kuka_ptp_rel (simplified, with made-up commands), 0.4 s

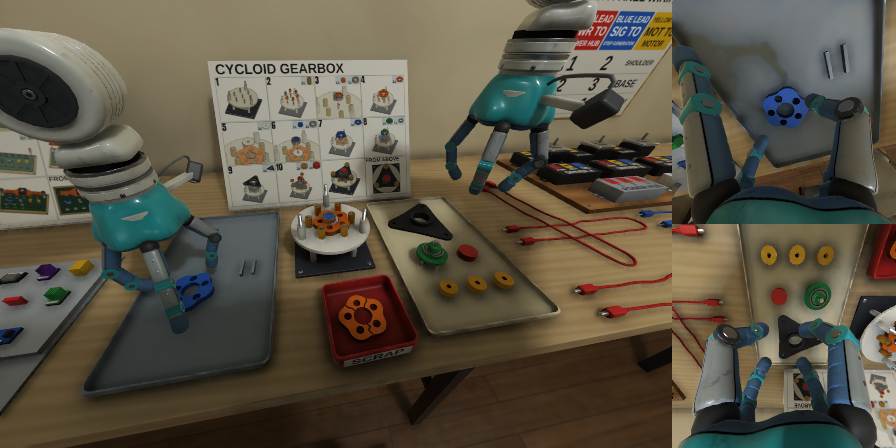R joints 74 68 -79 114 87 -77 17, 419 -274 138, 0 0 -100, 71 70 0, 48, tips 0 -31 123, 31 0 123, 0 31 123, -30 0 123. L joints 63 44 -76 108 -109 81 9, 393 159 48, -1 0 -100, 37 -93 0, 59, tips 0 38 123, 94 0 110, 0 -35 123, -92 0 112. Torso joints 460. Base. Head -10 38. Camera 162 -15 285, 77 -14 -62, -18 -98 0

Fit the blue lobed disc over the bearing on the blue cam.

L: PTP_REL {A1 -0.86, A2 -0.26, A3 -0.52, A4 -0.21, A5 -1.27, A6 -0.72, A7 0.37}
L: GRIP(64.2)
L: SET_ring({ring_x 1.3, ring_y 0.0, ring_z 1.1})
